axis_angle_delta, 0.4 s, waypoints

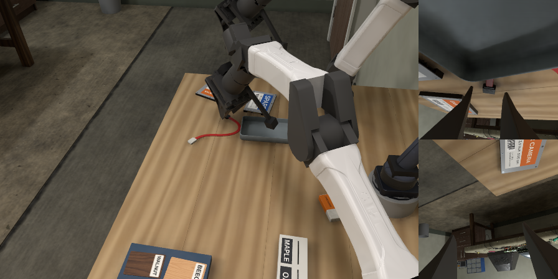R 341 -407 144, 61 -32 -73, 43 90 -4, 75. L 349 -245 18, 41 -43 -80, 71 70 -2, 35. Camera 287 530 598, 11 -75 -65, -99 -12 -4

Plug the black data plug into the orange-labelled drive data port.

right position: 0.0 0.0 0.0; rotation: 0.85 -0.52 -0.03 0.1
left position: -0.2 0.1 -0.4; rotation: -0.99 -0.12 -0.06 0.6; gripper: 3.5
